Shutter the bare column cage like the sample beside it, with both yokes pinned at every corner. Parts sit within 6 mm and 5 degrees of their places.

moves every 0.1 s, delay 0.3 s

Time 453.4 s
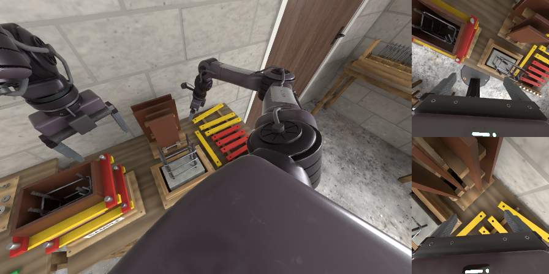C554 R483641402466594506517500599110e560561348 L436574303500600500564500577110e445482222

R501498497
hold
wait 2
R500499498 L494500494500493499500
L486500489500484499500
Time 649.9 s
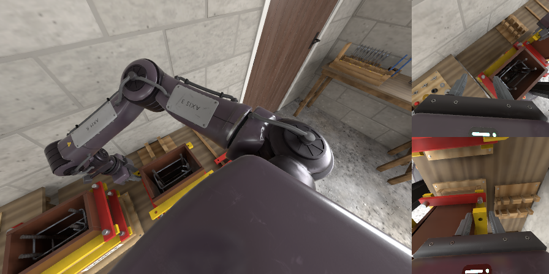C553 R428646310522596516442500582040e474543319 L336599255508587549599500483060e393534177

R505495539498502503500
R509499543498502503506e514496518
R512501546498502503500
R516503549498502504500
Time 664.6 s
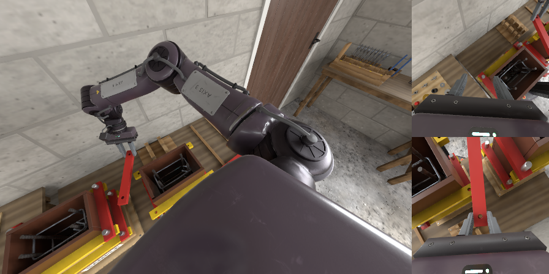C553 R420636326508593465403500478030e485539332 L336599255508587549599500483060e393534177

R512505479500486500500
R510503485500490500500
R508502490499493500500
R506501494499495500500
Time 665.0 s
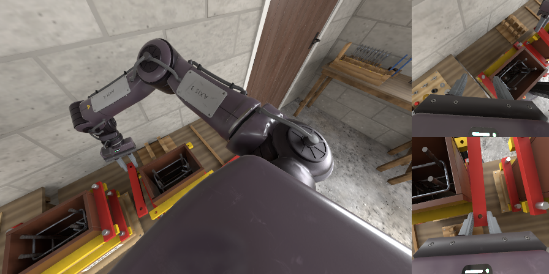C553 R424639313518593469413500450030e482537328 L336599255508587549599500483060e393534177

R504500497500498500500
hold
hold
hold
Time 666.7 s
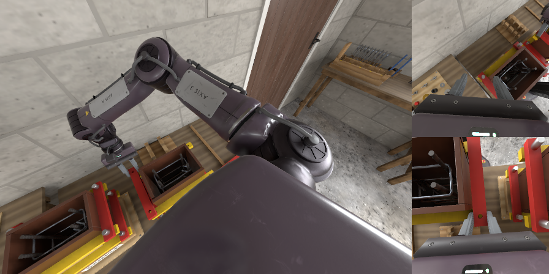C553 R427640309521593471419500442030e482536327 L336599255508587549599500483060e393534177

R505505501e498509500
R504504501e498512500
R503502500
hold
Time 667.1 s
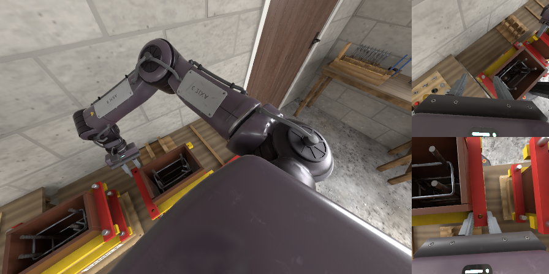C553 R429642310521593471419500442030e483537329 L336599255508587549599500483060e393534177

hold
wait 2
R502499500500500500510
hold
hold
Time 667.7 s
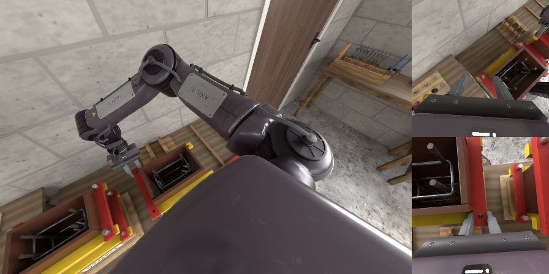C553 R429644310521593471418500442030e483540330 L336599255508587549599500483060e393534177

hold
R500498503
R497494508
R494491512
R494491514
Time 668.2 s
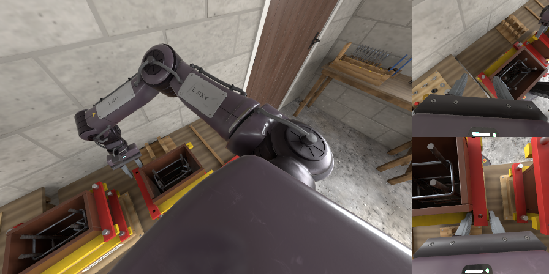C553 R429644310521593471418500442040e483540330 L336599255508587549599500483060e393534177

R498494518501502501500e497505496
R502497524502504502500e503506504
R510502530504506502506e510505513
R519509535506509503500e519504519
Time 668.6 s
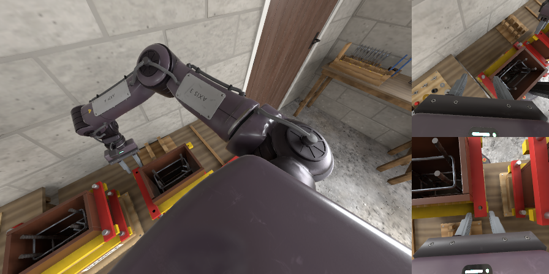C553 R426641315521593470418500442040e481539327 L336599255508587549599500483060e393534177

R526515540507512504500
R531519544509514505500e536510529
R535522547510515504500e538516527
R537523548510515503500e535514521
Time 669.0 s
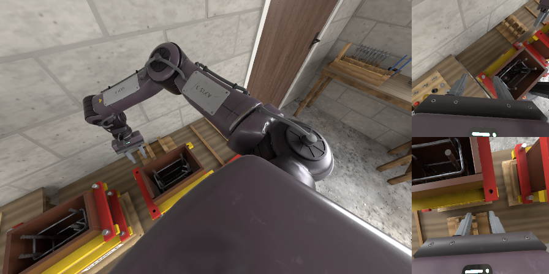C553 R430642328515595474413500450040e488540334 L336599255508587549599500483060e394534177

R535522545510514503500e533514517
R532521543510514503500e530516514
R529518536508512501500
R521512525506508501500
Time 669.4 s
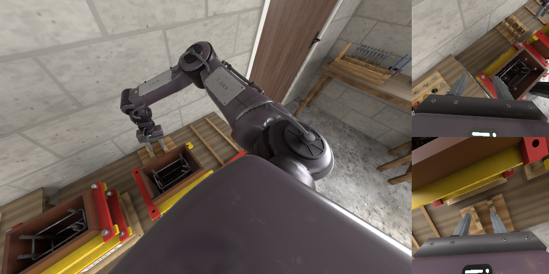C554 R444651348505599486404501471046e505544346 L336599255508587549599500483060e393534177

R513507515504505501500
R508504509503503500500
R504501504
R502500501
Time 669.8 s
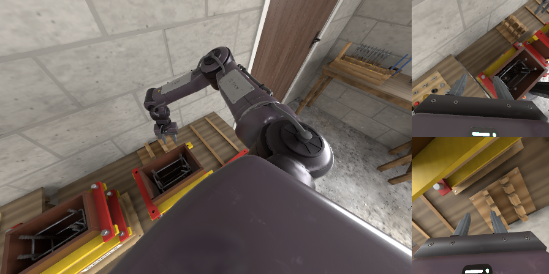C554 R455659364501600498401500488046e516549350 L336598255508587549599500483060e393534177

hold
hold
hold
hold
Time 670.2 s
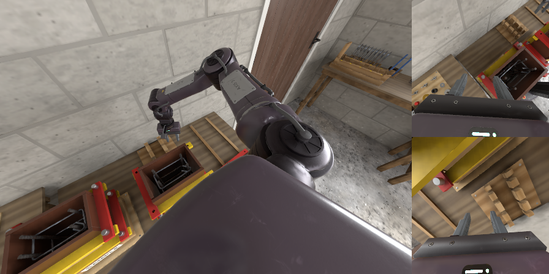C554 R457660367501600500400501490046e518549351 L336598255508587549599500483060e393534177

hold
R500499499
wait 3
B499501497
B497502486
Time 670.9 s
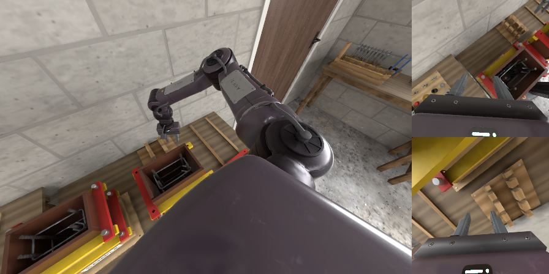C554 R457660367501600500400501490046e518549351 L336598255508587549599500483060e393534177

B495505472
B493508458
B491510447
B489512438
B488513432
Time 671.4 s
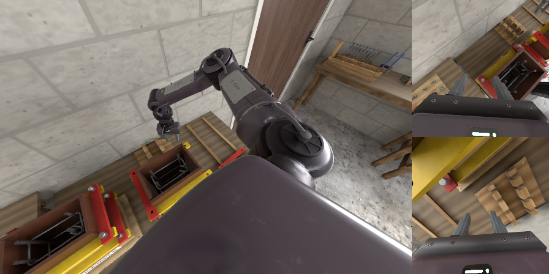C554 R457660366501600500400501490046e518549351 L336599255509587549599500483060e394534177

B487514429
B487513430
B488512433
B490511440
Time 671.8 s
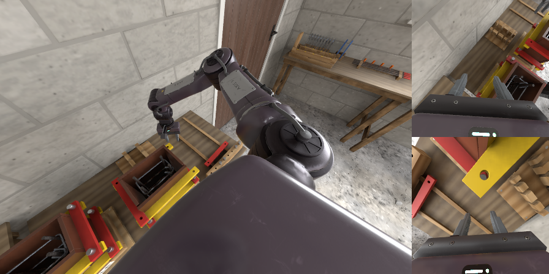C554 R457660366501600500400501490046e518549351 L336598255508587549599500483060e393534177

B492510450
B493507461
B495504475
B498502489
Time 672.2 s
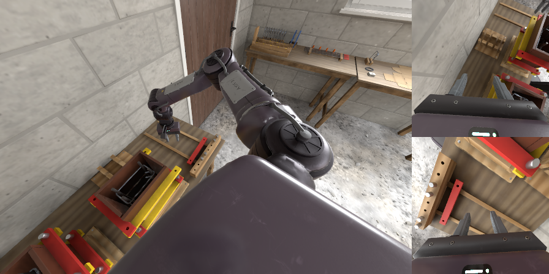C554 R457660367501600500400501490046e517549351 L336598255508587549599500483060e393534177

hold
hold
hold
hold
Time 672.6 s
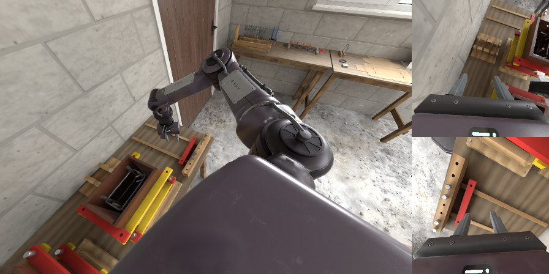C554 R457660367501600500400501490046e517549351 L336598255508587548599500483060e393534177

hold
R505508494503505501500
R508519488506511501500
R512531482509516500500
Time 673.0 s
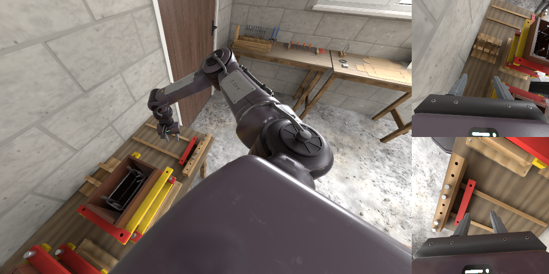C554 R457660366501600500400501490046e518549351 L336599255508587549599500483060e393534177

R515538478512520499500
R515540476512520499500
R514536479511518499500
R511526484508514498500
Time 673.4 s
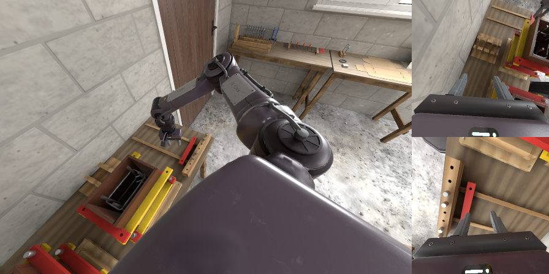C554 R460668362501600508400501505046e518554351 L336598255508587549599500483060e393534177

R508517490505509499500
R505510494503505500500
R504505497502503499500
hold
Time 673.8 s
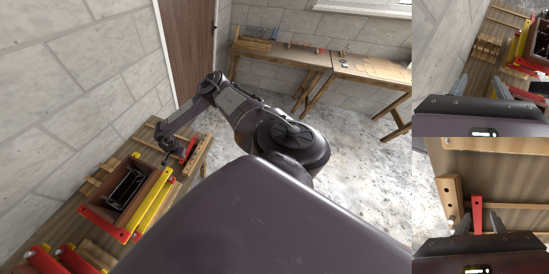C554 R465684353508597523405500532046e513565348 L336598255508587549599500483060e393534177

R502500499
Re496498499
hold
hold
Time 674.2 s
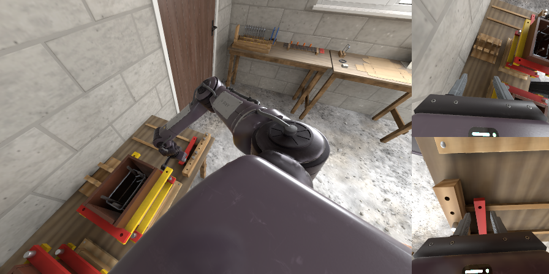C554 R466687351510596526407500537046e511568346 L336598255508587549599500483060e393534177

hold
R501509501
R501519501
R502522500
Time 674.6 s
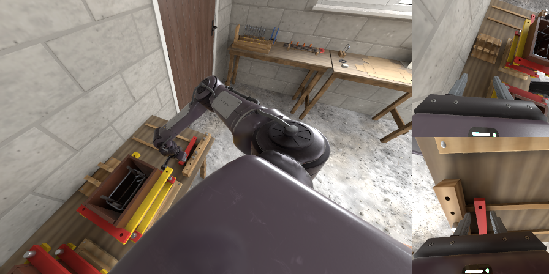C554 R467687351510596526407500537046e511567346 L336598255508587549599500483060e393534177

R501519501
R501514500500500501500
R502510500500500501460
R501505500500500500460
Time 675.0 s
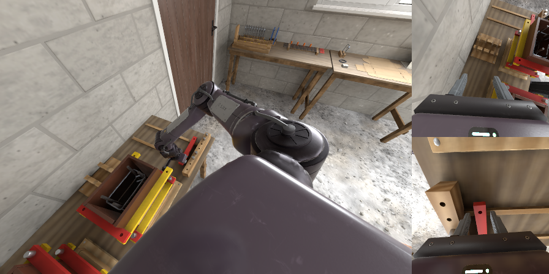C554 R467694352510596526407500537046e509571344 L336598255508587549599500483060e393534177

R501501500500500500460
R501499500500500501460
hold
hold
